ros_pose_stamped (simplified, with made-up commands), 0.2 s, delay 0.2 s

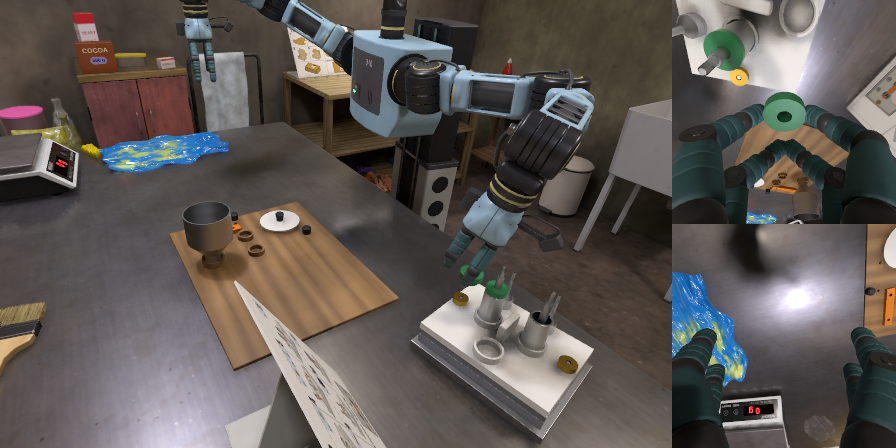R 525 -169 334, 0 0 -100, 0 100 0, 112, tips 19 -66 131, 19 66 131, -19 66 131, -19 -66 131. L 216 637 195, 15 -21 -97, 82 57 1, 29, tips 18 23 130, 19 -22 131, -19 -4 130, -19 7 130. Base. Camera 587 1038 578, -31 -79 -53, -94 34 4
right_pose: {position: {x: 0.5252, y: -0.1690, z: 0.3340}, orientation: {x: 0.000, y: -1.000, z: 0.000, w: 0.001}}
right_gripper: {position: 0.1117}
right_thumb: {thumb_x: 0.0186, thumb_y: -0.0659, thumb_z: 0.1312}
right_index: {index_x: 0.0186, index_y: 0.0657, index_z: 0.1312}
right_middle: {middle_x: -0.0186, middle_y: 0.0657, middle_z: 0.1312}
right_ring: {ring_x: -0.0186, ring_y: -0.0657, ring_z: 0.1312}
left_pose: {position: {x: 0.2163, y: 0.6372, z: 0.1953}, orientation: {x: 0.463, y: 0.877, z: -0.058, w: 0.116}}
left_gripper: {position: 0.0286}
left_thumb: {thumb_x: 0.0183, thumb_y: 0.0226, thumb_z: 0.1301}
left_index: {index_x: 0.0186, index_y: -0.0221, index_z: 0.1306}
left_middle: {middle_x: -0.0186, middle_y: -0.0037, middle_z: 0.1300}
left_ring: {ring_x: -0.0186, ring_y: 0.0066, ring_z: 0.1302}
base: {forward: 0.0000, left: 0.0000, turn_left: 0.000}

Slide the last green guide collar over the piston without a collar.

right_pose: {position: {x: 0.5252, y: -0.1690, z: 0.3342}, orientation: {x: 0.000, y: -1.000, z: 0.000, w: 0.001}}
left_pose: {position: {x: 0.1376, y: 0.6932, z: 0.2216}, orientation: {x: 0.443, y: 0.888, z: -0.056, w: 0.112}}
left_gripper: {position: 0.0138}
left_thumb: {thumb_x: 0.0183, thumb_y: 0.0084, thumb_z: 0.1260}
left_index: {index_x: 0.0186, index_y: 0.0007, index_z: 0.1222}
left_middle: {middle_x: -0.0186, middle_y: 0.0179, middle_z: 0.1172}
left_ring: {ring_x: -0.0186, ring_y: -0.0139, ring_z: 0.1184}
